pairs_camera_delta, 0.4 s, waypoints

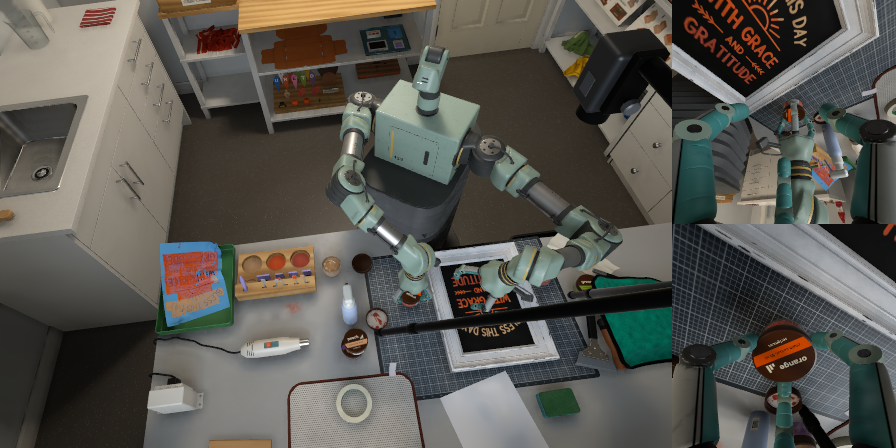R 240 222 1299, 7 54 84, 6 84 -54, 64, tips 0 -40 146, 36 20 146, -34 20 146. L 383 175 1117, -26 34 90, -4 93 -36, 88, tips 0 52 147, 45 -26 146, -45 -26 146. Base. Camera 1280, -7 -53 -84

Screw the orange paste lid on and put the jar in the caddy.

R: position x=-1 y=-1 z=-3 rotation rx=+2.3 ry=+3.0 rz=-2.0 grip=-15 thumb thumb_x=+0 thumb_y=+32 thumb_z=-12 index index_x=-40 index_y=-24 index_z=-22 middle middle_x=+40 middle_y=-22 middle_z=-21 | L: position x=+0 y=+0 z=+0 grip=+1 thumb thumb_x=+0 thumb_y=+0 thumb_z=+0 index index_x=+0 index_y=+0 index_z=+0 middle middle_x=+0 middle_y=+0 middle_z=+0 | base forward=+0 left=+0 turn_left=+0.0
